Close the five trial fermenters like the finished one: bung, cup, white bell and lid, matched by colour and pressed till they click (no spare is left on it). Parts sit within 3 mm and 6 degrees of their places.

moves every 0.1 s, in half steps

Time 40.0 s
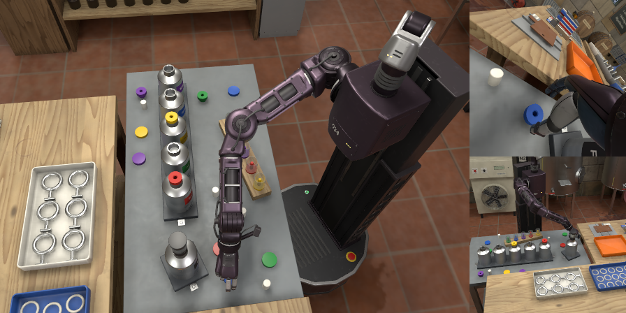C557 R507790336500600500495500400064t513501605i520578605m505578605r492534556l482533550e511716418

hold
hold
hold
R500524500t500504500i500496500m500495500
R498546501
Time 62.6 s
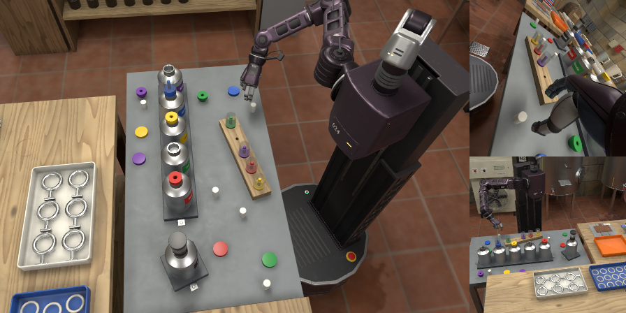C557 R527781505500600499460499408057t513504604i519574605m505574605r492534555l482533550e590704531

R512548501
R504528498
hold
R499502498
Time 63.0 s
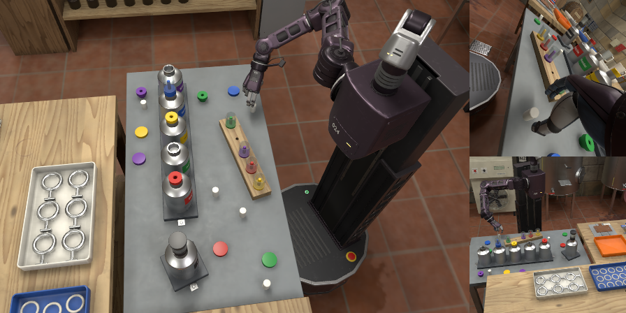C557 R528788505500600500460500408057t513504604i519574605m505574605r492534555l482533550e590708531

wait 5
R498498496
hold
hold
hold
R498526496t500506500i501494500m500495500
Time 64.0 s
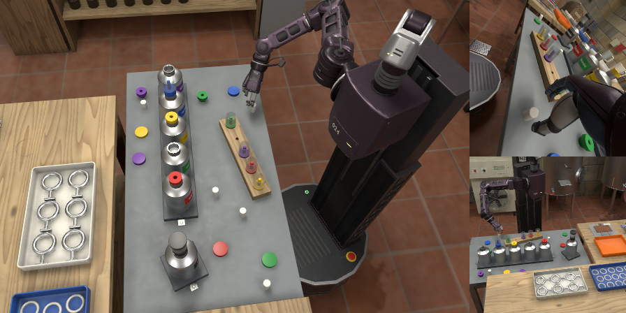C557 R528788505500600500460500408057t513504604i519574605m505574605r492534555l482533550e590708531

R497548497
R497552497i500494500m500495500
R499538498t500505500i500495500m500495500
R501522497t500505500i500495500m500495500
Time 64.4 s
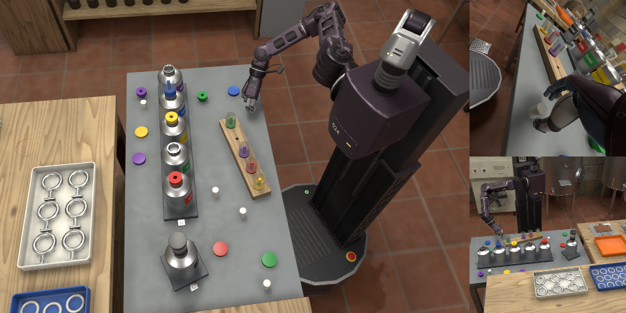C557 R528797505500600500460500408044t513510604i520567605m505568605r492534555l482533550e587714530

Ri500495500m500495500
Rt500504500i500495500m500495500
Rt500504500i500495500m500495500
Rt500504500i500496500m500495500
